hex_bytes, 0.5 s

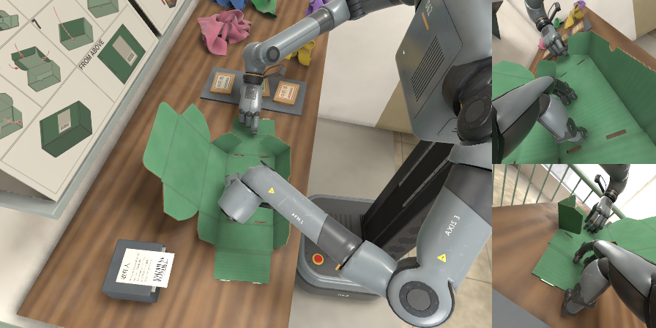R 37 802 703, -3 99 -10, -16 -10 -98, 35, tips 17 11 110, 27 80 112, 6 44 75, -13 41 67. L 4 789 416, -1 100 0, 7 0 -100, 61, tips 16 -8 123, 27 -86 125, 6 -86 124, -16 -87 121. Base. Camera 808, 2 83 56, 100 -2 0

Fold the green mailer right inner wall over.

7FB84872C800800800CA97F881F7F680080080080080080080080080080080080080080080087280180880F7FE80C7FD800800800800800800800800800
